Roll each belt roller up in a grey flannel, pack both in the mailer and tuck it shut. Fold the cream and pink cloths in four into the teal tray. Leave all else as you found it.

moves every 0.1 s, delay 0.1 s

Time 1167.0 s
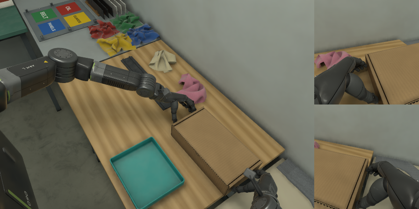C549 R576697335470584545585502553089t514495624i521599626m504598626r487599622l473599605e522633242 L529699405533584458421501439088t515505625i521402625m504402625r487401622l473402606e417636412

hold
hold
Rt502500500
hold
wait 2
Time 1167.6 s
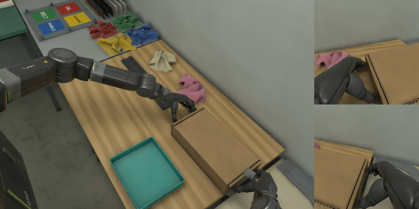C549 R576697335470584545585502553088t515495624i521599626m504598626r487599622l473599605e522633242 L529699405533584458421501439088t515505625i521402625m504402625r487401622l473402606e417636412

hold
hold
Rt501500500
hold
hold
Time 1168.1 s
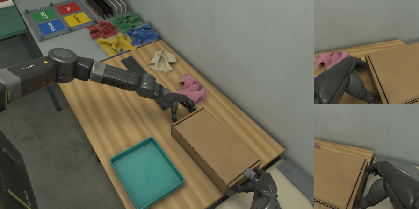C549 R576697335470584545585502553088t515495624i521599626m504598626r487599622l473599605e522633242 L529699405533584458421501439088t515505625i521402625m504402625r487401622l473402606e417636412

hold
hold
hold
hold
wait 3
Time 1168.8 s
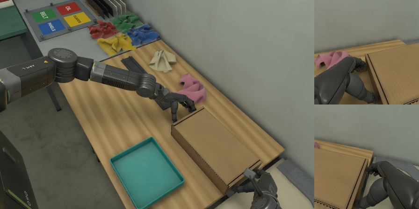C549 R576697335470584545585502553088t515495624i521599626m504598626r487599622l473599605e522633242 L529699405533584458421501439088t515505625i521402625m504402625r487401622l473402606e417636412

hold
Rt501500500
Rt501500500
Rt501500500
Rt500500501
Rt500500501
Rt500501500
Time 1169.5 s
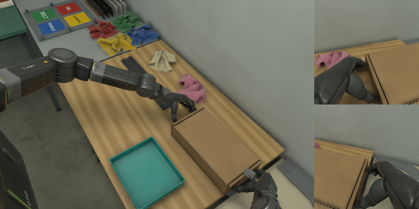C549 R576697335470584545585502553089t515495625i521599626m504598626r487599622l473599605e522633242 L529699405533584458421501439088t515505625i521402625m504402625r487401622l473402606e417636412

Rt500500499
hold
hold
hold
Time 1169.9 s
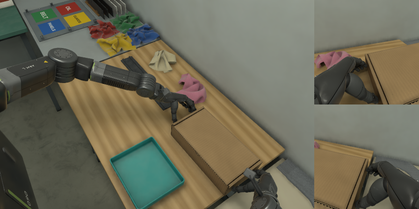C549 R576697335470584545585502553088t515495624i521599626m504598626r487599622l473599605e522633242 L529699405533584458421501439088t515505625i521402625m504402625r487401622l473402606e417636412

hold
hold
hold
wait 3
R498499500 L500498500
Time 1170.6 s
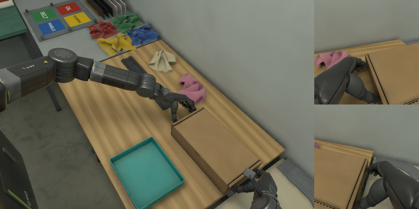C549 R576697335470584545585502553089t515495624i521599626m504598626r487599622l473599605e522633242 L529699405533584458421501439088t515505625i521402625m504402625r487401622l473402606e417636412

R497499501 L501498498
R497499502 L501499497
R496498504i500499500 L501499496t500500499
R496499504 L501499495
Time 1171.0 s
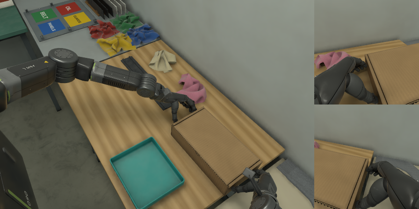C549 R575697336470584545585502553089t513495624i520599625m504598626r487599622l473599605e522633242 L529699405533584458421501439088t514505625i520402625m504402625r487401622l473402606e418636412

R496499504t502500501 Li501499501
L501499496t502500500
R496499504t504501501i502499500 L501499496i502500501
Rt504500500m500501499 Lt503500500i503500500
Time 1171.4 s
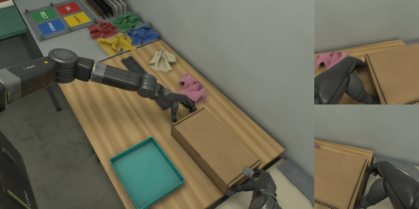C549 R575697336471584545585502552089t513495625i519598625m504598626r487599622l473599605e522633242 L529699404533584458421501439088t513505624i519402626m504402625r487401622l473402606e418636412

Rt503504501i502497501m500500499 L501499495t504500501
R494499504t503509502i501495501m500498500 L500499495
R491499505t502508501i501496501 L497499495t505500501i503500500
R488500505t503506501 L494499496
R486500505t504503501i502496501 L491499497t505501500i503502500
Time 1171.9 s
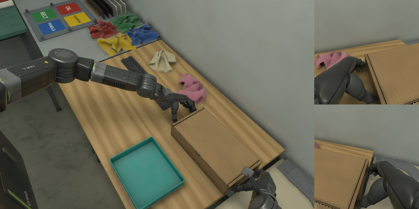C549 R575697336471584545585502552084t510499625i518599625m504597625r487599622l473599605e522632242 L529699404533585458421501439088t513504625i520400625m504402625r487401622l473402606e417636412

R484499504500500500500t504501501i502497501 L491499497t505501500i503502500
R484499505t504500500m500501500 L493498498500502499500i503502500
R486499505t505499500i502498501 L493498498t505500500
R486500504501500501500t505500500 L493498497t505500500
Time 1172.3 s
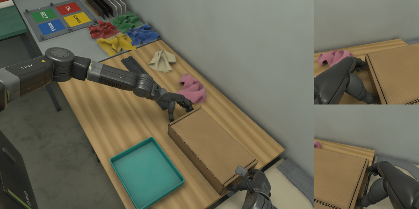C549 R570697336471585545586501552084t510499625i518599625m504597626r487599622l473599605e523630239 L525699405533585458420501439088t514505625i521401625m504402625r487401622l473402606e414636414

R486500504 L492499496t505500500i503502501
R485500505 L493499497499502500500
R485499504500500500500t505499500 L493499497
R485499505 L493499498t505501500
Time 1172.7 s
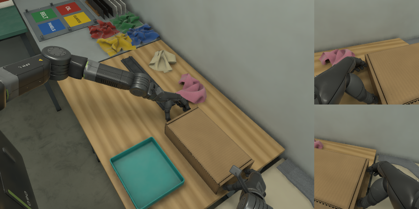C549 R567697337472584546586501551084t511499625i518599625m504597626r487599622l473599605e523629238 L522699406532585458420501440088t515504624i521401625m504402625r487401622l473402606e411636415

R487499505i503498500 L493499497i503503501
Rt504498500
Ri503499500 Li502503501
hold
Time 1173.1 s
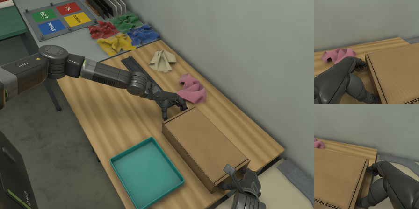C549 R564697337472585546586501550085t511498624i518599625m504597626r487599622l473599605e523628237 L520699407532585458420501440088t515505624i522401625m504402625r487401622l473402606e409636416

hold
hold
hold
hold
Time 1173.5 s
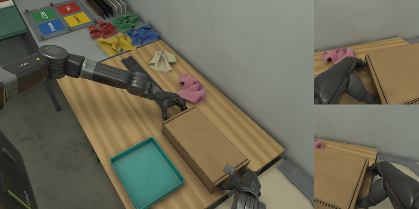C549 R564697337472584546586501550085t511498624i518599625m504597626r487599622l473599605e523628237 L520699407532585458420501440088t515505624i522401626m504402625r487401622l473402606e409636416

hold
Lt506501500i501503500
Rt504498500
hold
hold
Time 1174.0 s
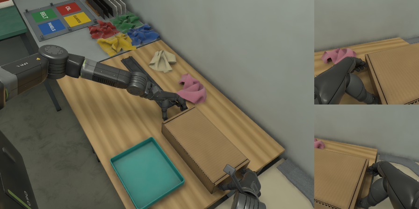C549 R564697337472584546586501550085t511498624i518599625m504597626r487599622l473599605e523628237 L520699407532585458420501440089t515505624i521402625m504402625r487401622l473402606e409636416

Rm500501500 Lt506500500
hold
hold
Lt506499500
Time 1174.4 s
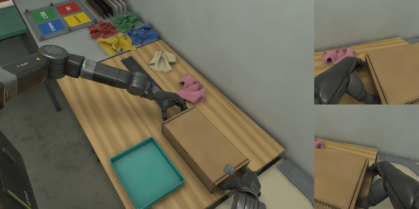C549 R564697337472584546586501550085t511498624i518598625m504598626r487599622l473599605e523628237 L520699407532585458420501441089t515506624i521402625m504402625r487401622l473402606e409636416

Li502503501
hold
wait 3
Lt506498501
hold
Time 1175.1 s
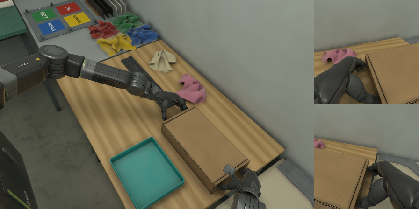C549 R564697337472584546586501550085t511498624i518598625m504598626r487599622l473599605e523628237 L520699407532585458420501441088t515505624i521402625m504402625r487401622l473402606e409636416

hold
hold
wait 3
Lt506498501
hold
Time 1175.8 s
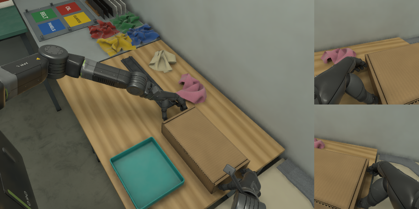C549 R564697337472584546586501550085t511498624i518598625m504598626r487599622l473599605e523628237 L520699407532585458420501441088t515505625i521402625m504402625r487401622l473402606e409635416

Li501503501
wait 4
Lt506498500i502503501
hold
hold
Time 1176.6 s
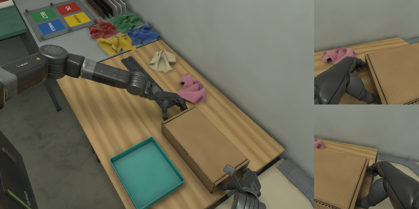C549 R564697337472584546586501550085t511498624i518599625m504598626r487599622l473599605e523628237 L520699407532585458419501441088t515505624i521402626m504402625r487401622l473402606e409635416

hold
hold
Li502503500
hold
hold
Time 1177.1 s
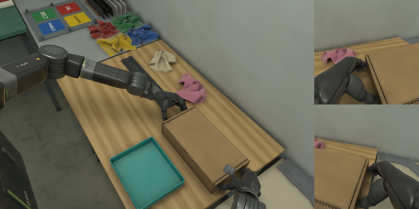C549 R564697337472584546586501550086t511498624i518598625m504598626r487599622l473599605e523628237 L520699407532585458420501441088t515505624i521402625m504402625r487401622l473402606e409636416

hold
hold
hold
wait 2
Lt506497501
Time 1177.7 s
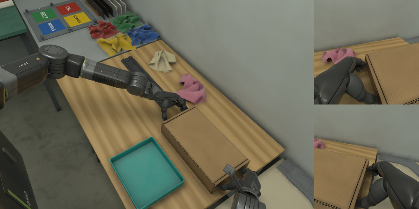C549 R564697337472584546586501550086t511498624i518598625m504598626r487599622l473599605e523628237 L520699407532585458420501441088t515505624i521402625m504402625r487401622l473402606e409635416

hold
Li502503501
hold
hold
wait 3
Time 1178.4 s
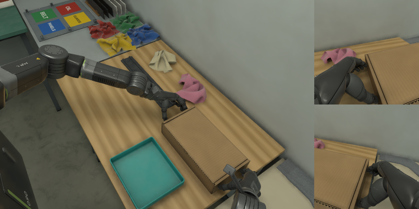C549 R564697337472584546586501550086t511498624i518598625m504598626r487599622l473599605e523628237 L520699407532585458420501441088t515505624i521402625m504402625r487401622l473402606e409635416

hold
hold
hold
hold
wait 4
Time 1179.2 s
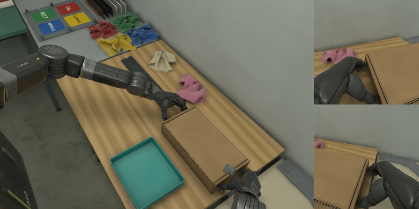C549 R564697337472584546586501550086t511498624i518598625m504598626r487599622l473599605e523628237 L520699407532585458420501441088t515505624i521402625m504402625r487401622l473402606e409635416

hold
hold
hold
hold
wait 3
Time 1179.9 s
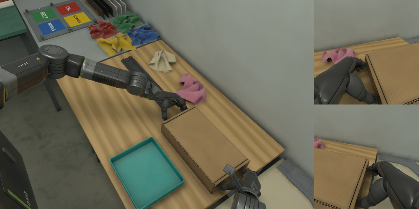C549 R564697337472584546586501550086t511498624i518598625m504598626r487599622l473599605e523628237 L520699407532585458420501441088t515505624i521402625m504402625r487401622l473402606e409635416

hold
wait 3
Li502504500
hold
hold
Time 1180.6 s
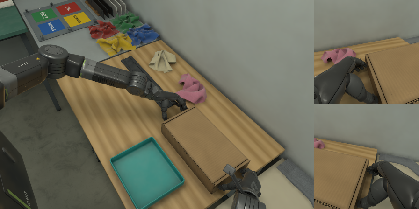C549 R564697337472584546586501550086t511498624i518598625m504598626r487599622l473599605e523628237 L520699407532585458420501441088t515505624i521402625m504402625r487401622l473402606e409635416

hold
hold
hold
hold
Li502503501
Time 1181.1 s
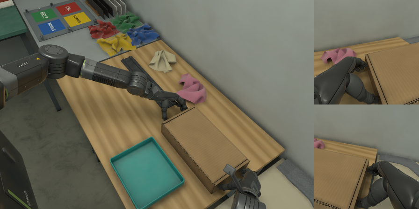C549 R564697337472584546586501550086t511498624i518598625m504598626r487599622l473599605e523628237 L520699407532585458419501441088t515505624i521402625m504402625r487401622l473402606e409635416

hold
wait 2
Li502503502
hold
hold
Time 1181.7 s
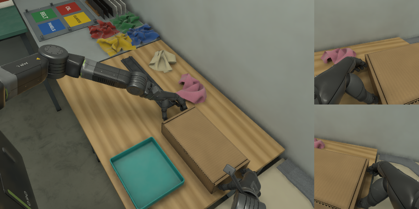C549 R564697337472584546586501550086t511498624i518599625m504598626r487599622l473599605e523628237 L519699407532585458420501441088t515505624i521402626m504402625r487401622l473402606e409635416

Li502503500
hold
hold
hold
